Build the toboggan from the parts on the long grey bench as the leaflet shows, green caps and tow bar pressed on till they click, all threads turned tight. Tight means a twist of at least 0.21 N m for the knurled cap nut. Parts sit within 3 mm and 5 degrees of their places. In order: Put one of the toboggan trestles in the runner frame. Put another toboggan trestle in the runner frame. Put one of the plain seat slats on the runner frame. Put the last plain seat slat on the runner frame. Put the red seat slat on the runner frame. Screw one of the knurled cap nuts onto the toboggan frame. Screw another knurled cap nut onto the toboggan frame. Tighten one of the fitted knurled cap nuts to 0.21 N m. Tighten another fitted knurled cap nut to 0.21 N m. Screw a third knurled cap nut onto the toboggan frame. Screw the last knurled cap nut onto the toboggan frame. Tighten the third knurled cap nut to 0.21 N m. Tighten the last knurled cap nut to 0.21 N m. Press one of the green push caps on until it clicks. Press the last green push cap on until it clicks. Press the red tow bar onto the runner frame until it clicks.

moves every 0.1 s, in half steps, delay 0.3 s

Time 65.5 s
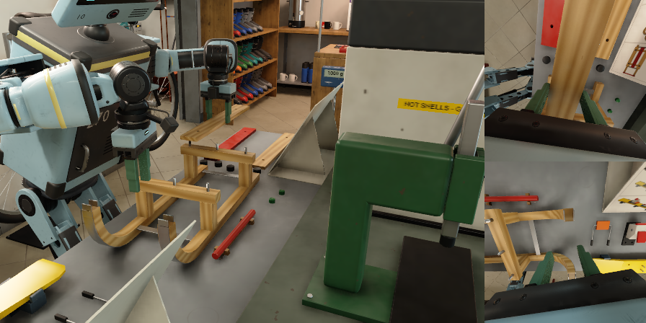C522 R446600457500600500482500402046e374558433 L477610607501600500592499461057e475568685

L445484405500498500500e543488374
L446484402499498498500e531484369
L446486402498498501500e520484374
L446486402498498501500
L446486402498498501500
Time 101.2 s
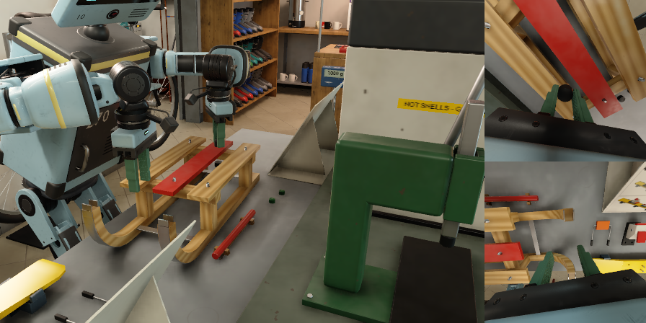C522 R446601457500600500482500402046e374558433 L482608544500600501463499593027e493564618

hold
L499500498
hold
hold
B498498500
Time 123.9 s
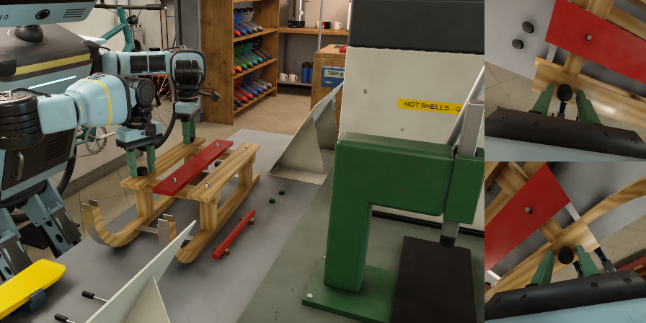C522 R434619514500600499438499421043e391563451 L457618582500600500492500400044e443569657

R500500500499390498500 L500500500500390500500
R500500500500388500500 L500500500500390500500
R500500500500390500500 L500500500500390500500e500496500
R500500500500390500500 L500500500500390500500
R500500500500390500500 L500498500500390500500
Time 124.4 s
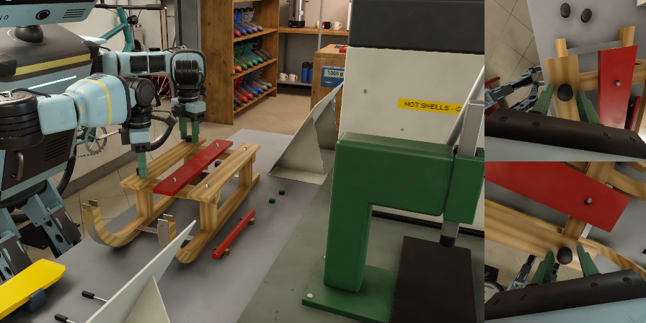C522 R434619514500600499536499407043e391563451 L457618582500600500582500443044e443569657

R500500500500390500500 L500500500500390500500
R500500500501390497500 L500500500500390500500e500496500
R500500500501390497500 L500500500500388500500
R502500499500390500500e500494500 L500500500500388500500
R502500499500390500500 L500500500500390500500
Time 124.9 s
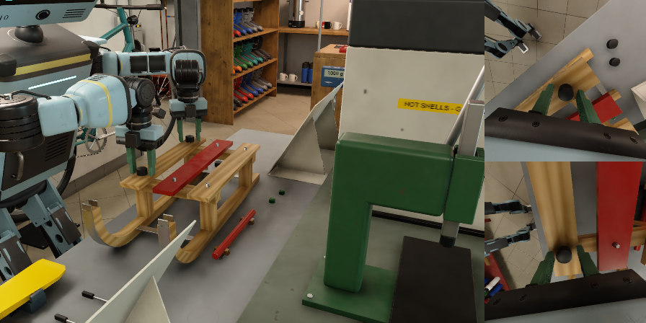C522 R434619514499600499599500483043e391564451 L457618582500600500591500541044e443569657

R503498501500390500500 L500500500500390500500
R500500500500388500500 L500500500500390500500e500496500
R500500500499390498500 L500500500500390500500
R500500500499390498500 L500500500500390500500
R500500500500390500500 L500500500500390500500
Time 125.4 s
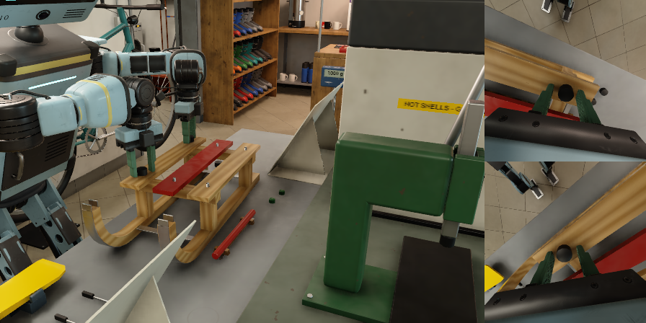C522 R434619514500600500565500576043e391564451 L457618582500600500511500599044e443569657

R500500500500390500500 L500500500500390500500e500496500
R500500500499390498500 L500500500500390500500
R500500500499398498500 L500500500500398500500
R500500500500434500500 L500500500500434500500
hold
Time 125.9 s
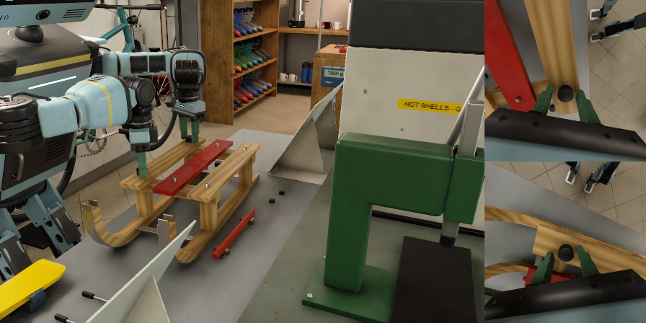C522 R434619514500600500467500594043e391565451 L457618582500600500420500560044e443568657

hold
hold
R500500500500546500460e500492500 L498500501500546500460
R500500500500592500460 L500500500500592500460
R500500500500610500462 L500500500500610500462e500496500
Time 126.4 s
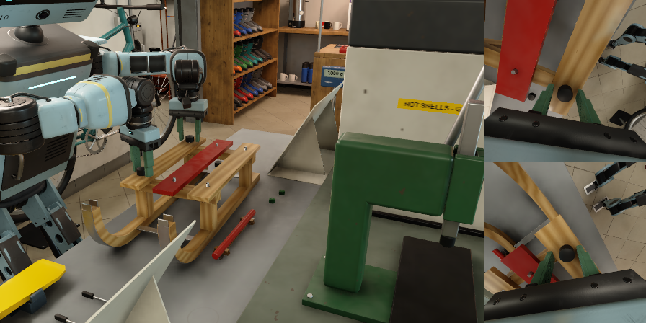C522 R434619514500600500426500567043e391566451 L457618582500600500401500515044e443569657

R502500496500612500500 L500500500500610500500
R502500496500612500500 L500500500500610500500
R502500499501610502500 L500500500500610500500e500498500
R502500499501610502500 L500500500500612500500
R502500499500612500500 L502500499500612500500
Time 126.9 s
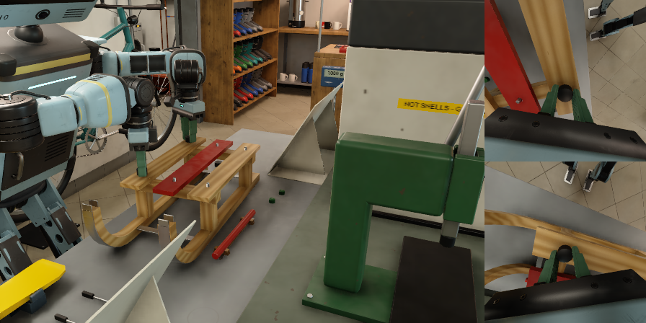C522 R434619514500600500492500600026e391565451 L457618582500600500438500578027e443568657

R503500501500612500500 L502500499500610500500
R503500501500612500500e501494502 L501500497500610500500e502496499
R503500501500612500500 L501500497500612500500
R504500502501610502500 L501500497500612500500
R504500502501610502500 L501500497500610500500
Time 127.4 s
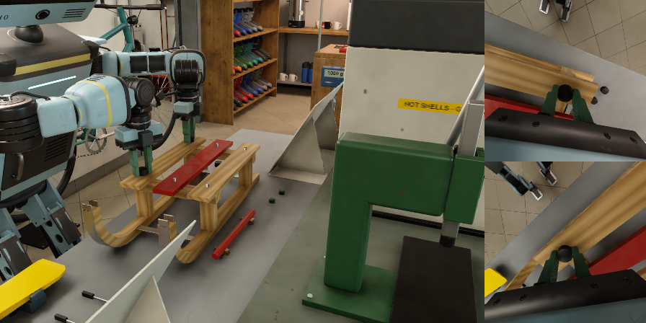C522 R434619514500600499582500558026e390565451 L457618582500600500535499594027e443569657

R506500501501612502500 L501500497500610500500e500496500
R506500501502612499500 L501500497500612500500
R506500501502610499500 L501502497501612502500
R506500501502610499500e501494502 L499500498500610500500
R507500500502612499500 L498500497500610500500
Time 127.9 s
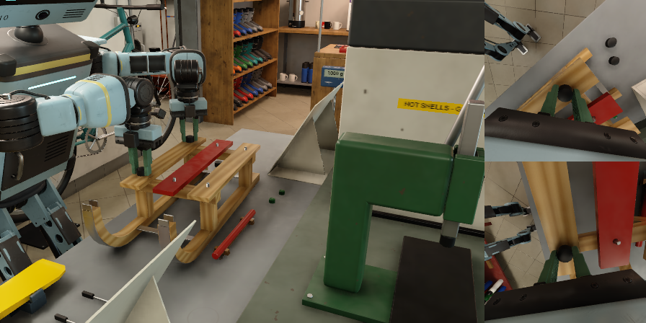C522 R434619514500600499591500459026e390564451 L457618582501600500598499517027e443568657

R507500500502612499500 L498502497501612502500e502496499
R507500500502610499500 L499502498501612502500
R507500500502612499500 L497502499501612502500
R507500500502612499500 L497502499501610502500
R506500499502612499500 L497502499501610502500e502496499
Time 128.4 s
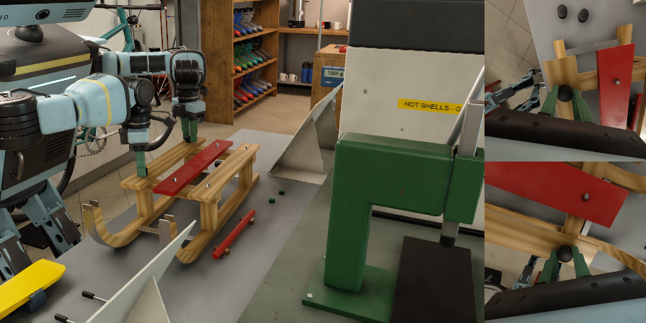C522 R434619514500600499511499401026e390563451 L458618582501600500565500424027e443568657

R506500499502612499500e500492500 L497502499501610502500
R506500499500610500500 L497502499501610502500
R505500497500610500500 L497502499501612502500
R505500497500612500500 L498502501501612502500
R505500497500604500500 L498502501500604500500
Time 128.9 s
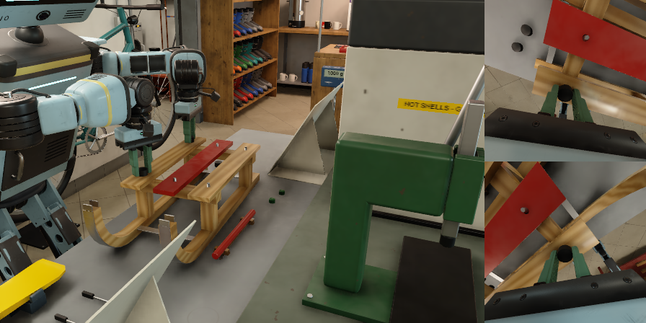C522 R434619514499600499420499440026e391563451 L458618582501600500468500405027e443568657

R503500498500566500500 L498502501502564499500
L498502501503522501500
R502500496500504500500
L498500501500500500500
hold
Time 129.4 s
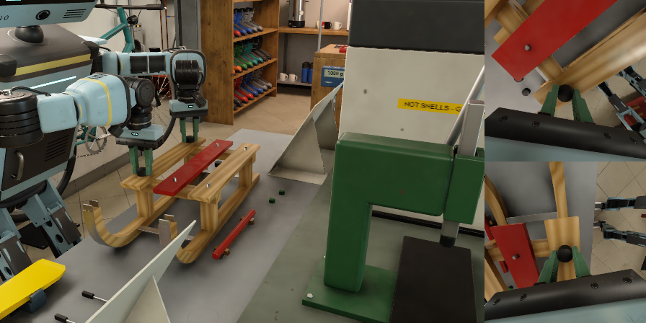C522 R434619515500600500402500522026e391562451 L457618582500600500407500464027e443569657

R500500500 L500500500
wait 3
R501500497500454500517 L500500500500454500517
R502500496499408498500 L498500501500408500500
R502500496499390498500 L498500501500390500500
R500500500500388500500 L500500500500390500500e500496500
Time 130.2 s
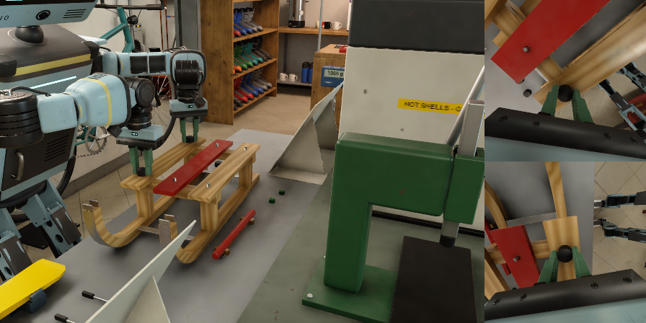C522 R434619515500600500403500523026e391562451 L457618582500600500407500464028e443569657

R500500500500388500500 L500500500500390500500
R500500500500390500500 L500500500500390500500
R500500500499390498500 L500500500500390500500
R500500500499390498500e500496500 L500500500500388500500e502496499
R498500501500388500500 L500500500500388500500
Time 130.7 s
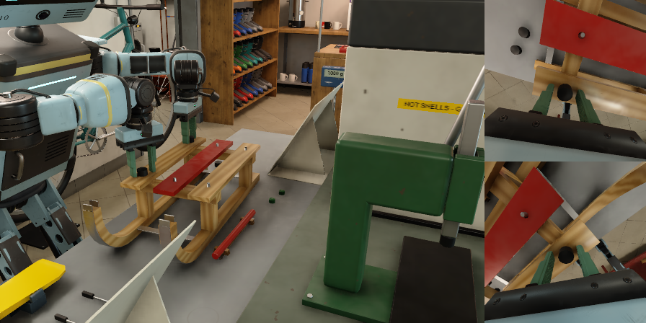C522 R434619514500600500430500429043e391564451 L457618582500600500482500402043e443569657

R500500500500390500500 L501500502500390500500
R500500500500388500500 L500500500500390500500
R500500500500390500500 L500500500500390500500e500498500
R500500500500388500500 L500500500500388500500
R500500500502390499500 L500500500500388500500
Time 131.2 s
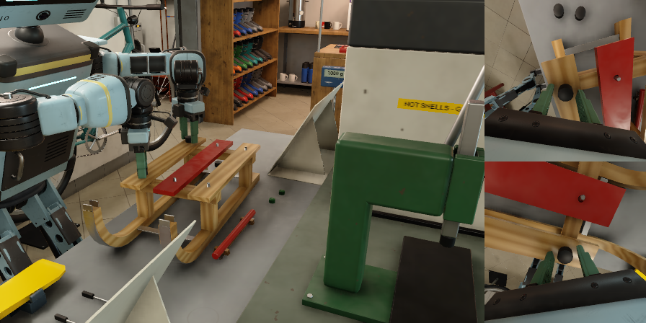C522 R434619514500600499525499403043e391564451 L457618582501600500575500434043e443570657

R500500500502390499500e499496498 L500500500500390500500e500498500
R500500500499390498500 L500498500500390500500
R500500500499390498500 L500498500500390500500
R500500500500388500500 L500500500498390501500
R500498500500388500500 L500500500498388501500e498498504
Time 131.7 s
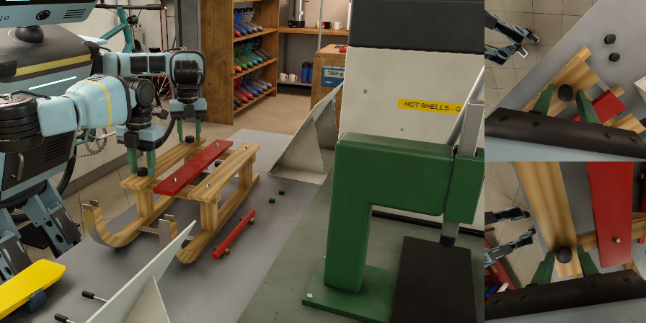C522 R434619514500600500593500463043e391564451 L457618582501600500598499522043e443570657

R500500500500390500500 L500502500500388500500
R500500500500390500500 L500500500500390500500
R500500500500390500500 L500500500500390500500
R500500500499388498500 L498500501500390500500e500496500
R500500500499388498500 L500500500500390500500
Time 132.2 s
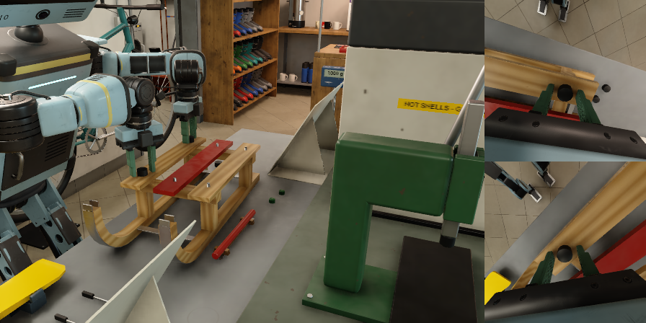C522 R434619514500600500573500569043e391564451 L457618582500600500521500598043e443569657

R500500500500390500500e500494500 L500500500500390500500
R500500500500390500500 L500500500500390500500
R500500500500390500500 L500500500500390500500
R500500500500396500500 L500500500500396500500e500496500
R500500500500436500500 L500500500500436500500
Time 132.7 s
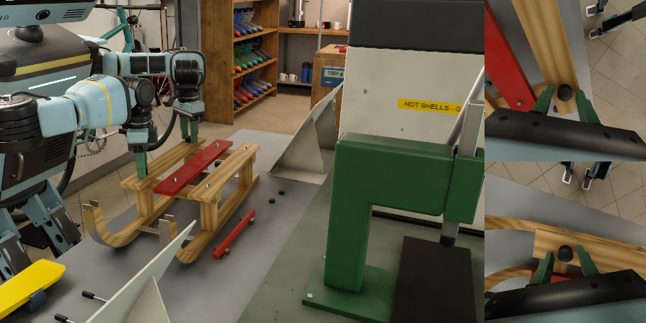C522 R434619514500600500478500597043e391565451 L457618582500600500427500568043e443570657

R500500500499478498500 L500500500500476500500
hold
R500500500500500500500
hold
hold
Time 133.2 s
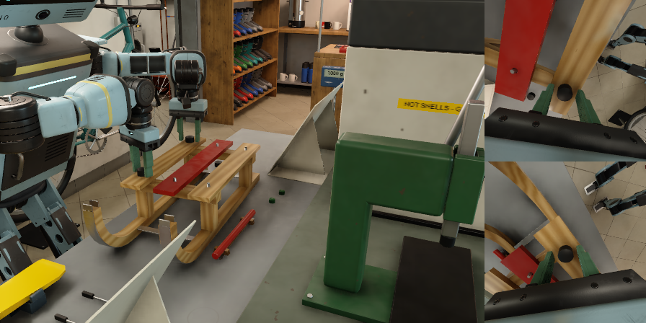C522 R434619514500600499426501568043e391565451 L457618582500600500401500514043e443569657

R500500500500546500460 L500500500500548500460
R500500500500592500460 L500500500500594500460
R500500500500610500462 L500500500500610500460
R501500497501610502500 L500500500500610500471e499496503
R502500499501612502500 L498500501500610500500
R502500499500612500500e500492500 L498500501500610500500
R502500499500610500500 L498500501500610500500
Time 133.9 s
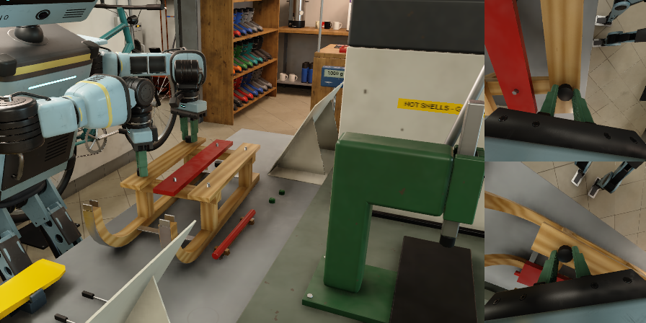C522 R434619514500600499471501596027e391565451 L457618582500600500423500564027e443570657

R502500499500610500500 L498500501500610500500
R502500499500612500500 L498500501500612500500e500496500
R502500499500612500500 L498500501501612502500
R502500499500612500500 L498500501501610502500
R502500499500612500500 L498500501500612500500
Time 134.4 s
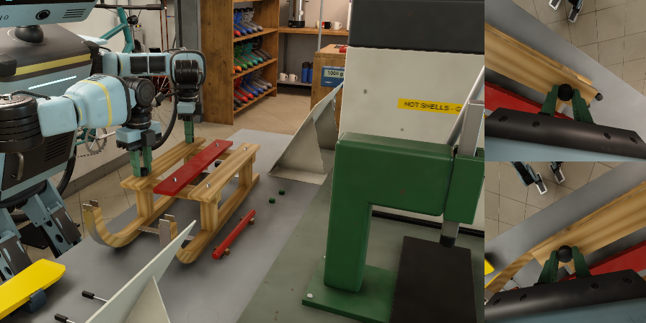C522 R434619514500600500568500574026e390564451 L457618582501600500515500599027e443570657

R502500499500612500500e500494500 L498500501500612500500e498496501
R503500501501610502500 L498500501501610502500
R503500501501610502500 L498500501501610502500
R503500501501612502500 L499500503500612500500
R503500501501612502500 L499500503500612500500e500496500
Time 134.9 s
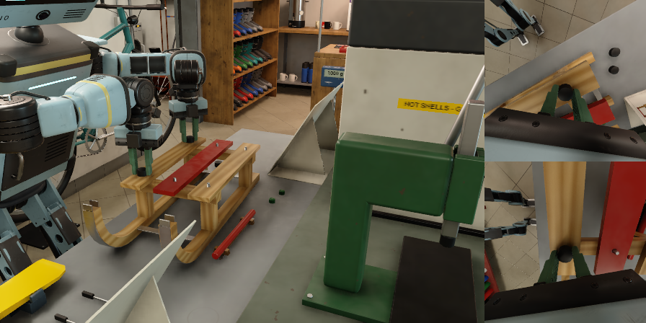C522 R434619514500600499598500478026e390564451 L457618582501600500593500537027e443570657

R503500501500610500500 L499500503502610499500
R504500500502610499500e499494498 L499500503502610499500
R504500500502612499500 L499500503500610500500
R503500498502612499500 L499500503500610500500
R503500498502610499500 L499500503500610500500e498496501
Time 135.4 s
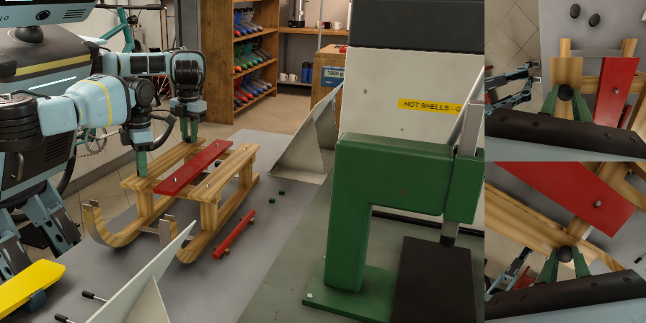C522 R434619514500600499532499405026e391564451 L457618582500600500579500439027e443569657

R503500498500612500500 L498500501500612500500
R503500498502612499500 L498500501500610500500
R503500498502612499500 L498500501500612500500
R503500498500612500500 L498500501500612500500e500496500
R503500498500612500500 L498500501500612500500
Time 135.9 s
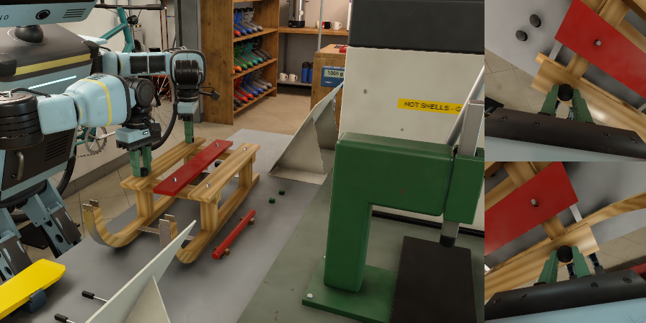C522 R434619514500600499434499424026e391563451 L457618582500600500488500401027e443569657

R503500498500602500500 L498500501500602500500
R503500498500566500500e499492498 L498500501500566500500
hold
R502500499500504500500
hold
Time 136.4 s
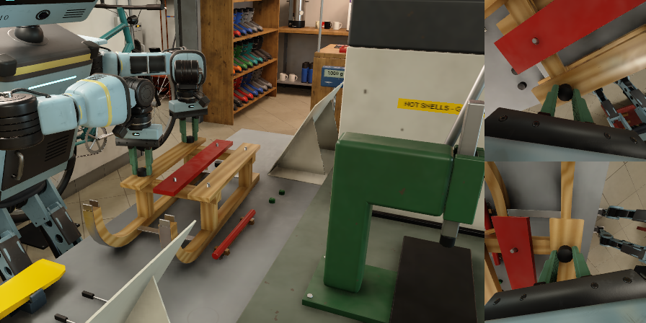C522 R434619514500600499401500516026e391563451 L457618582500600500409500458027e443570657

hold
R500500500
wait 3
R502500499500454500517 L498500501500454500517
R502500499500408500500 L498500501500408500500
R502500499500390500500 L500500500502390499500
R500500500500388500500 L502500499502388499500e502496499
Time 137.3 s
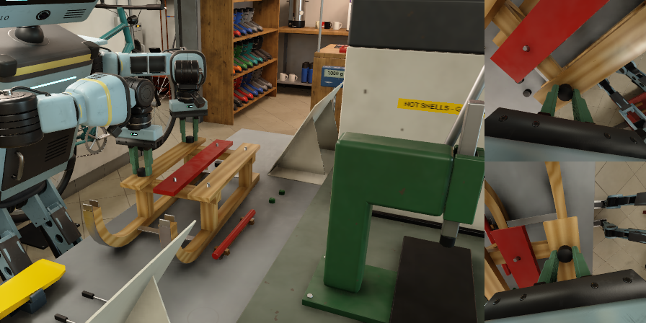C522 R434619514500600499404500527026e391562451 L457618582500600500405500468027e443570657

R500500500500390500500 L502500499500390500500
R499500498500388500500 L500500500500388500500
R500500500500388500500e499496498 L500500500500388500500
R500500500501390497500 L500500500500390500500
R500498500501390497500 L500500500500390500500e500496500
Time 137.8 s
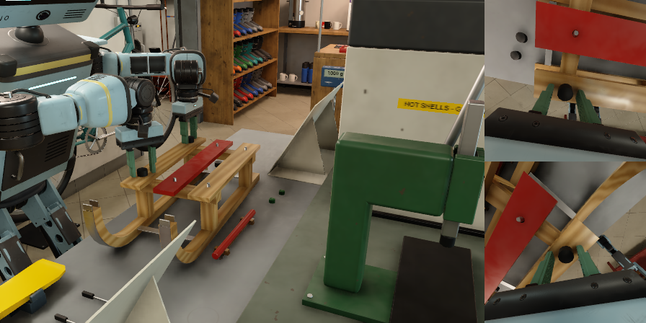C522 R434619514500600499416499445043e391564451 L457618582500600500462501408044e443570657

R500498500500390500500 L500500500500390500500
R500500500500388500500 L500498500500390500500
R500502500500390500500 L500500500500390500500
R500500500499390498500 L500500500500388500500e500496500
R500500500499390498500 L500500500500390500500
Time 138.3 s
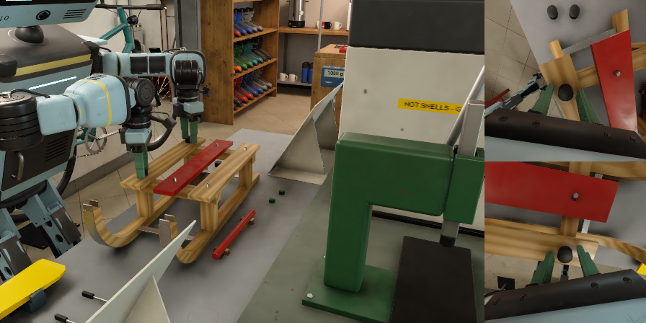C522 R434619514500600500515500401043e391564451 L457618582500600500568500427044e443570657

R500500500500388500500 L500500500500390500500
R500500500500390500500e500496500 L500500500500390500500
R500500500500390500500 L500500500500390500500
R500498500500388500500 L500500500500388500500e500496500
R500500500500390500500 L500500500500388500500
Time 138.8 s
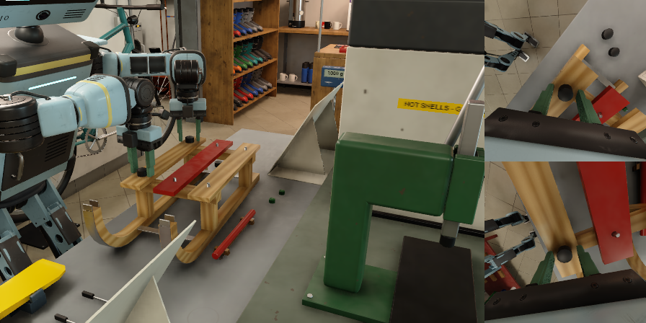C522 R434619514500600499593500463043e391565451 L457618582500600500598500521044e443570657

R500500500500390500500 L500498500500388500500
R500500500500388500500 L500500500500390500500
R500500500500388500500 L500500500500390500500e500496500
R500500500499390498500 L500500500500390500500
R500500500499390498500 L500498500500388500500
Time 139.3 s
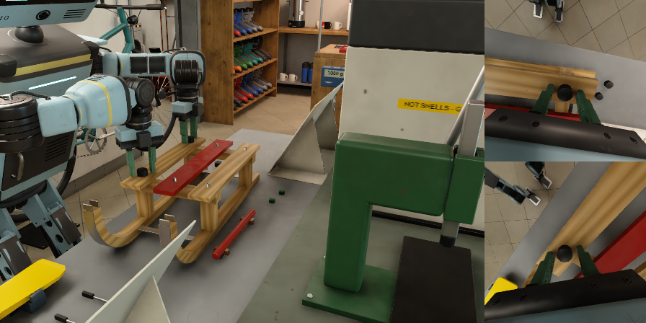C522 R434619514500600499579501561043e391565451 L457618582500600500531500595044e443570657

R500500500500390500500e499496498 L500500500500390500500
R500500500500388500500 L500500500500388500500
R500498500500388500500 L500500500500388500500e500496500
R500500500500396500500 L500500500500398500500
R500500500500436500500 L500500500499436498500
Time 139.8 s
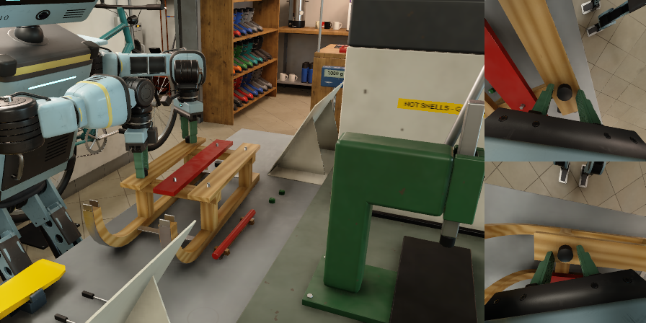C522 R434619514500600499498501600043e391565451 L457618582500600500442500582044e443571657

R500500500500476500500 L500502500500476500500
hold
hold
R500500500500548500460 L500498500500546500460
R500500500500594500460 L500500500500592500460
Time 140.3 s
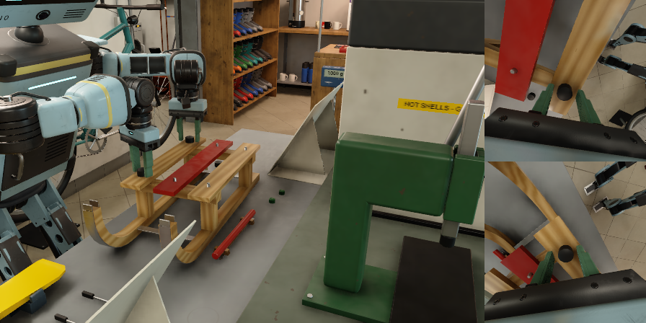C522 R434619514500600500426500567043e391565451 L457618582500600500401500515044e443570657

R500502500500610500466 L500500500500610500461e500496500
R502502499500610500500 L498500501500612500500
R502502499500612500500 L498500501500612500500
R502502499500612500500e500494500 L498500501500612500500
R502502499501610502500 L498500501500610500500
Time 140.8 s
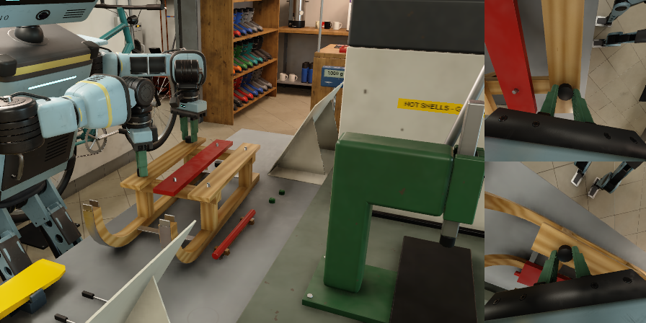C522 R434619514500600500471500596027e390565451 L457618582500600500422500563027e443570657

R502502499501610502500 L498500501500610500500e500496500
R502502499500612500500 L498500501500610500500
R502502499500612500500 L498500501500612500500
R502502499500612500500 L498500501500612500500
R502502499500610500500 L498502501500610500500e500496500
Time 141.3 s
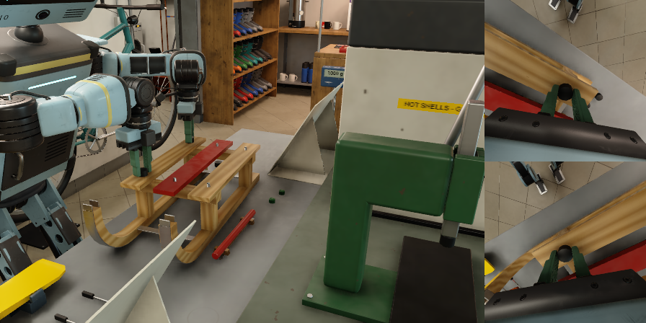C522 R434619514500600500568500573026e390565451 L457618582500600500515500599027e443570657

R502502499500610500500 L498502501500610500500
R502502499501612502500e501492502 L499502503501612502500
R503502501501612502500 L499502503501612502500
R503502501501610502500 L499502503500610500500
R503502501501612502500 L499502503500610500500e500496500
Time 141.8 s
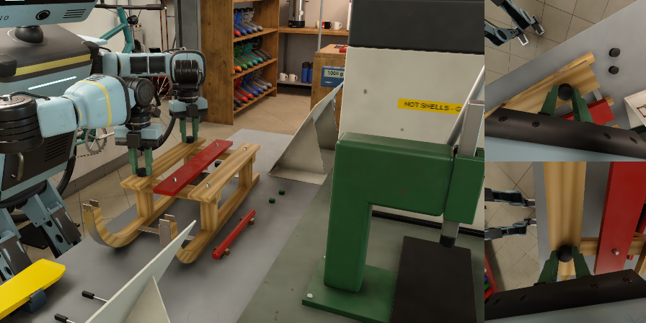C522 R434619514500600500599500489026e390565451 L457618582501600500588500547027e443570657

R502502499501612502500 L499502503500610500500
R502502499501610502500 L499502503502610499500
R502502499501612502500 L499502503502612499500
R503502498501612502500 L499502503500612500500e498496501
R503502498500612500500 L501502502500612500500
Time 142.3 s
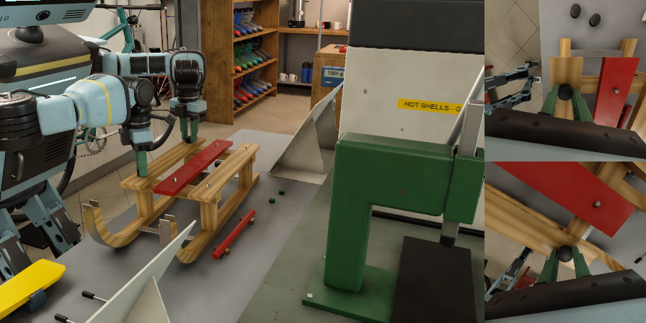C522 R434619514500600499531499405026e391564451 L457618582500600500580500439027e443570657

R503502498500612500500 L501502502500610500500
R503502498500612500500 L501502502500610500500
R503502498500610500500e499494498 L501502502500610500500
R503502498500610500500 L500502500500610500500e500494500
R503502498500612500500 L500502500500612500500
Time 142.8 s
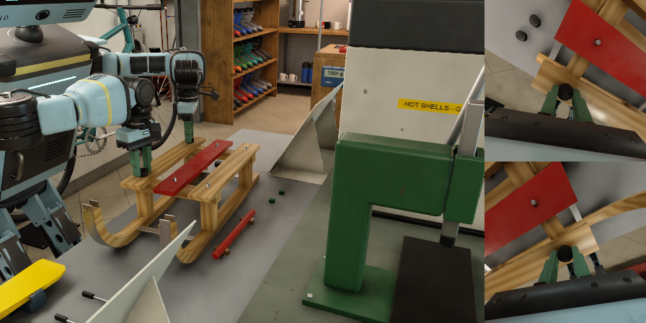C522 R434619514500600499434499425026e391564451 L457618582500600500488500401027e443570657

R503502498500606500500 L500502500500604500500
R502502499500566500500 L500502500500566500500
R502502499500524500500
hold
hold
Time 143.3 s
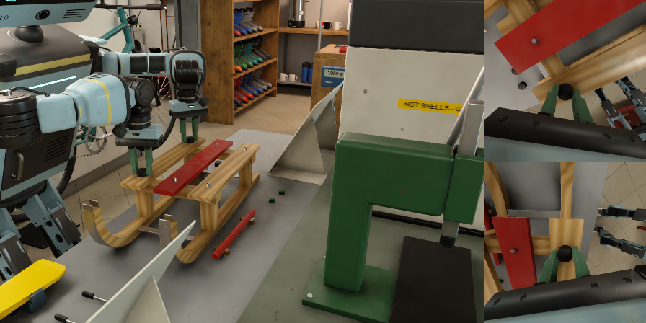C522 R434619514500600500401500517026e390563451 L457618582500600500409500458027e443570657

R502502499500452500517 L500500500500454500517
R502502499500406500500 L500500500500408500500
R502500499500390500500 L500500500500392500500e500496500
R500498500499390498500 L500500500500390500500
R498500501499390498500 L500500500500388500500
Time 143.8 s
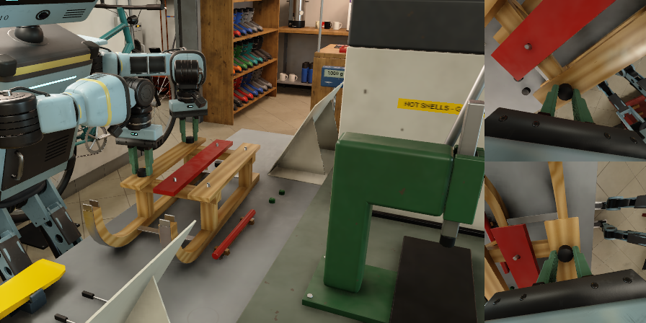C522 R434619514500600500401500514036e390563451 L457618582500600500411500455032e443570657

R498500501500388500500 L500500500502388499500
R500500500500388500500e500496500 L502500499502388499500e502496499
R500500500500390500500 L502500499500390500500
R500500500500390500500 L500498500500390500500
R500500500500390500500 L500500500500390500500
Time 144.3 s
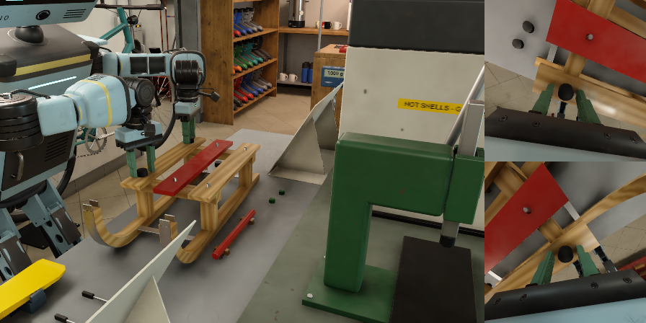C522 R434619514500600499437499422043e391564451 L457618582500600500492500400044e443571657

R500500500499390498500 L500500500500390500500e500496500
R500500500502388499500 L500500500500390500500
R500500500500388500500 L500498500500390500500
R500500500500390500500e500496500 L500500500500390500500
R501500502500390500500 L500500500500388500500
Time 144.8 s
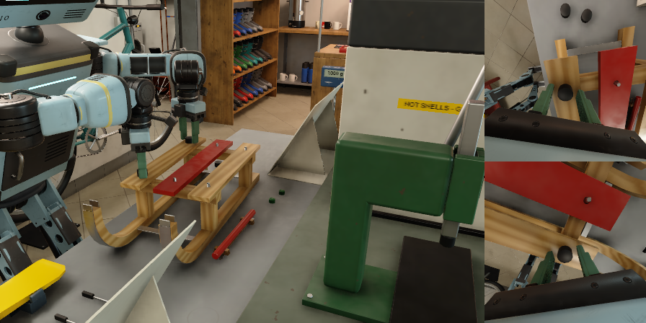C522 R434619514500600499525499403043e391564451 L457618582500600500575500434044e443570657

R500500500500388500500 L500500500500388500500e500496500
R500500500500388500500 L499500498500390500500
R500500500502390499500 L502500499500390500500
R500500500502390499500 L500502500500390500500
R500500500499388498500 L500500500500388500500e500496500
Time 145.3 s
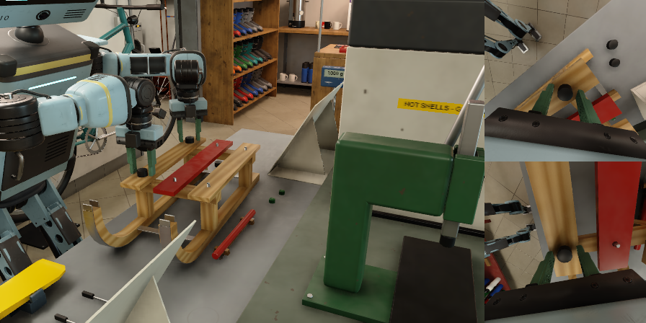C522 R434619514500600499598500483043e391564451 L457618582500600500591500541044e443570657

R500500500499388498500 L500498500500388500500
R500500500500390500500 L500498500500390500500
R500500500500390500500e500496500 L500502500500390500500
R500500500500388500500 L500500500500390500500
R500498500499390498500 L500500500500390500500e500496500
